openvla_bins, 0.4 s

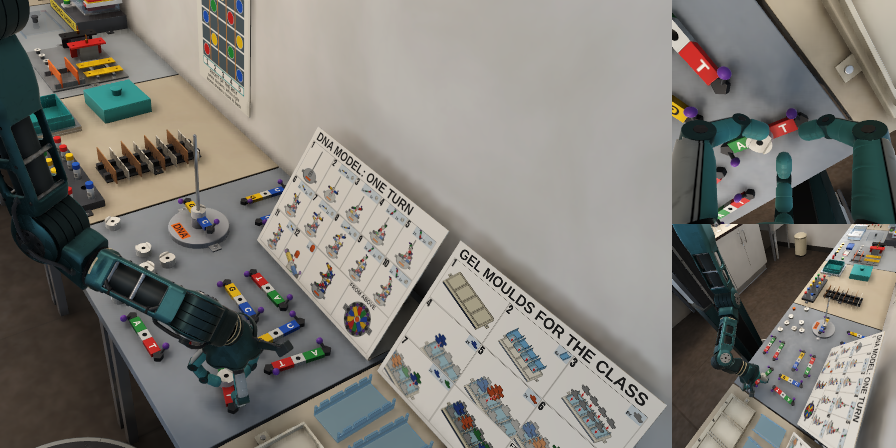R -184 289 1213, -8 79 61, -59 45 -67, 37, tips 0 -27 136, 23 13 136, -23 13 136. Base. Camera 1016, 8 -79 -61

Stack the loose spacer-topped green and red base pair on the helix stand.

133 142 121 133 93 101 65 128 128 128 129 128 129 128 128 128 128 128 128
